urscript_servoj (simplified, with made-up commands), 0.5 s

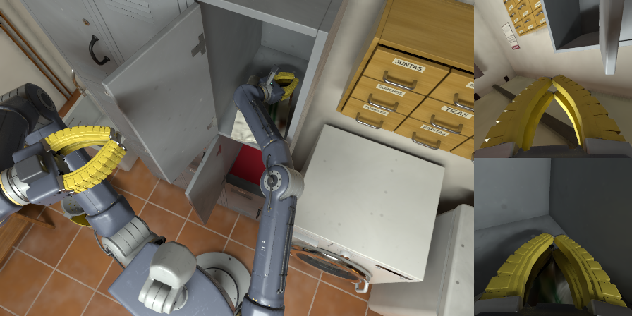R joints 108 -21 -119 46 -152 87 73, 845 155 1255, 91 -29 -31, -31 -95 -2, 0. L joints 158 45 -49 115 134 -117 -85, 193 178 1763, 90 -43 3, 41 89 17, 0. Camera 131 -128 2229, 31 25 -92, 60 -80 -1
right: servoj([1.8777, -0.3662, -2.0823, 0.7979, -2.6610, 1.5182, 1.2746])
right: rq_move(255)
left: servoj([2.7642, 0.7855, -0.8595, 1.9996, 2.3415, -2.0384, -1.4754])
left: rq_move(255)

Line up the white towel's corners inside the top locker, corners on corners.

right: servoj([1.8628, -0.3733, -2.0877, 0.7677, -2.6635, 1.5063, 1.2680])
left: rq_move(254)
